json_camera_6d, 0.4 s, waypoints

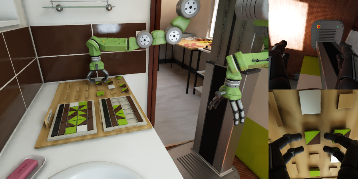R -239 -48 1147, 3 91 40, 97 -11 19, 48, tips 18 -32 130, 18 32 131, -18 32 131, -18 -32 131. L 436 117 820, 2 91 41, -41 -37 83, 126, tips 18 74 147, 18 -74 147, -18 -74 147, -18 74 147. Base. Camera 456, -2 -91 -41
{"right": {"position": [-0.239, -0.048, 1.147], "rotation": [-0.221, -0.389, 0.894, 0.975, -0.113, 0.192], "gripper": 0.048, "thumb": [0.018, -0.032, 0.130], "index": [0.018, 0.032, 0.131], "middle": [-0.018, 0.032, 0.131], "ring": [-0.018, -0.032, 0.131]}, "left": {"position": [0.436, 0.117, 0.820], "rotation": [-0.911, 0.183, -0.369, -0.412, -0.367, 0.834], "gripper": 0.126, "thumb": [0.018, 0.074, 0.147], "index": [0.018, -0.074, 0.147], "middle": [-0.018, -0.074, 0.147], "ring": [-0.018, 0.074, 0.147]}, "base": [0.000, 0.000, 0.000]}

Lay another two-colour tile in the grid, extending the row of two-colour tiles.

{"right": {"position": [-0.240, -0.045, 1.153], "rotation": [-0.237, -0.392, 0.889, 0.971, -0.112, 0.209], "gripper": 0.047, "thumb": [0.018, -0.032, 0.130], "index": [0.018, 0.032, 0.131], "middle": [-0.018, 0.032, 0.131], "ring": [-0.018, -0.031, 0.131]}, "left": {"position": [0.436, 0.117, 0.819], "rotation": [-0.911, 0.183, -0.369, -0.411, -0.367, 0.834], "gripper": 0.126, "thumb": [0.018, 0.074, 0.147], "index": [0.018, -0.074, 0.147], "middle": [-0.018, -0.074, 0.147], "ring": [-0.018, 0.074, 0.147]}, "base": [0.000, 0.000, 0.000]}
